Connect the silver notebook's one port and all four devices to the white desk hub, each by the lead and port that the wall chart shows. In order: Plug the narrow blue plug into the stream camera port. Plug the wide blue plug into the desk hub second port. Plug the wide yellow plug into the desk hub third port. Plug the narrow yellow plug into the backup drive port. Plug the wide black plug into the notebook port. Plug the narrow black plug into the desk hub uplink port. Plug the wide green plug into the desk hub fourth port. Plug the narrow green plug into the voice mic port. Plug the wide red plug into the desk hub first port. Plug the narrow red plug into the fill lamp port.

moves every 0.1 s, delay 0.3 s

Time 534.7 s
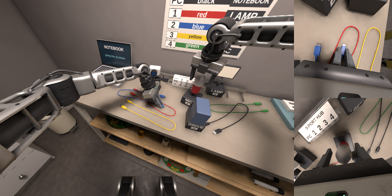C546 R566570347512599512570500429072e606507286 L522601336546586480461500408011e438545305 E500546

R499500499500500500490
R499500499500500500490
R499500499500500500490
hold
hold
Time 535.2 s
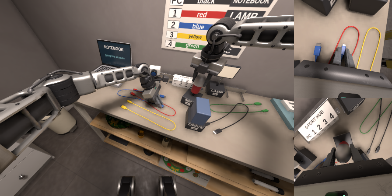C546 R566570346512598512571500429044e606507285 L522601336546587480461500408011e438545305 E500546

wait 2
R497497498500503500500
R495495496500506500500
R492494494500509500500
R490494492500512500500
R489495491500513500500
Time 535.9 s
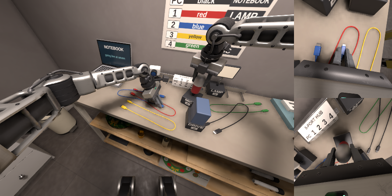C546 R565570346513598512568500427044e606507285 L522601336546587480461500408011e438545305 E500546

R490497492500512501500
R493498494500508501500
R496500496500504500500
R499500498
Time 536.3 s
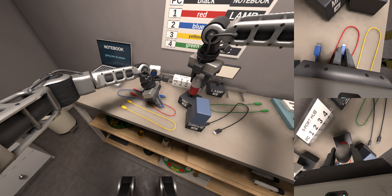C546 R561569342515598509555500416044e604505286 L522601336546586480461500408011e438545305 E500546

R500499500
hold
hold
R500497500
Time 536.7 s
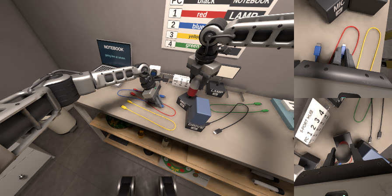C546 R560570341515599508550500413044e603505287 L522601336546587480461500408011e438545305 E500546

R500495500
R501495501
R502496501500499500500
R501499501
R500500500500499500500
hold
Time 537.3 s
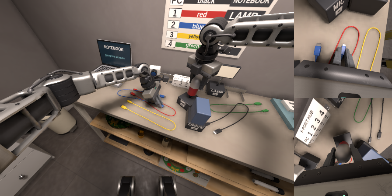C546 R560569341515599508550500413044e603505287 L522601336546586480461500408011e438545305 E500546

hold
R500501499500500500518
hold
R500501499
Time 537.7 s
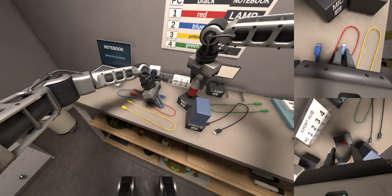C546 R561570342515599509551500414044e604506287 L522601336546587480461500408011e438545305 E500546

hold
R500500500
hold
hold
R500489500 L499488500
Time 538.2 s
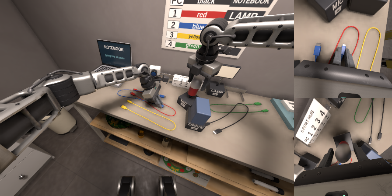C546 R561570342515598509551500414062e604506287 L522601336546587480461500408011e438545305 E500546

R500477500 L497474500
R500469500e498485495 L491461498
R499467500 L483454497
R495467502500503500500 L474452496
R488473504500508500500 L466456495
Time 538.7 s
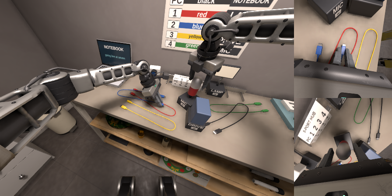C546 R561565342515599509551500414062e604504286 L521596336546587480461500408011e437542305 E500546

R476497509500517501500 L456472493
R464522514499525501500 L448491491
R458536516499528502500 L450514492
R458538515500528502500 L457527493
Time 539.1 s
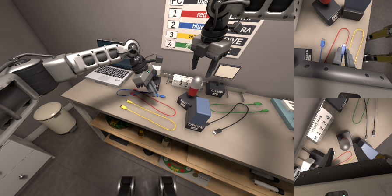C546 R558552343515599508546500411062e600498286 L510576335546587481461501408011e425533304 E500546

R459538515500528502500 L469528495
R459538515500528502500 L480521497
R462536514501526501500 L490512498
R468533512501522501500
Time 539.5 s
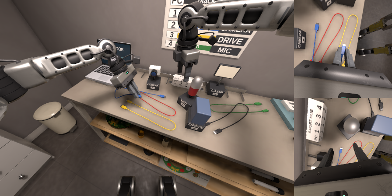C546 R542564349515599501509500400062e585502297 L490579331547586480461500408011e408535297 E500546

R480528507501514501500
R491523503501506501500
R499516501
R500511500
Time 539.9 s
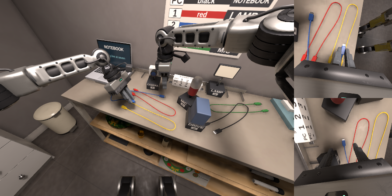C546 R526579355513599496471499404062e567512305 L484585330546586480461500408011e404538294 E500546

R501507500
R501505500500500500500
hold
R500501500
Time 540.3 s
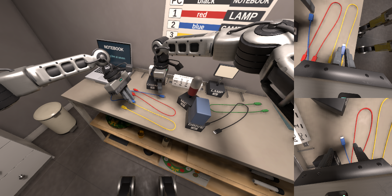C546 R524587355511599496465500406062e565516306 L485585330546587480461500408011e404538294 E500546

hold
hold
R501511500500499500464
R502522500
R502526499500499500500
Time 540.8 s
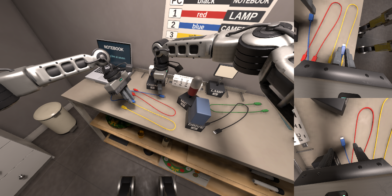C546 R524588355511599496465500406062e565517306 L485585330546586480461500408011e404538294 E500546

R501522499
R501517499
R501512500
R501507500
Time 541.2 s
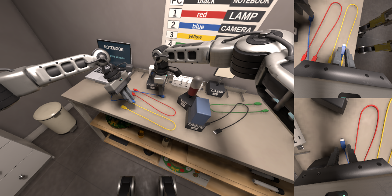C546 R524596355511599496466500406026e565521306 L485585330546586480461500408011e404538294 E500546

R501504500
R501503500
hold
R500501500
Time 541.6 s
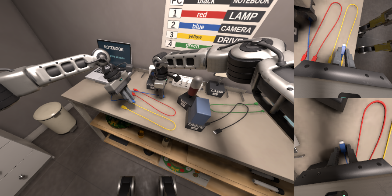C546 R525601355512599496467500406026e564524307 L485585330546586480461500408011e404538294 E500546

hold
R500501500500500500474
hold
hold
hold
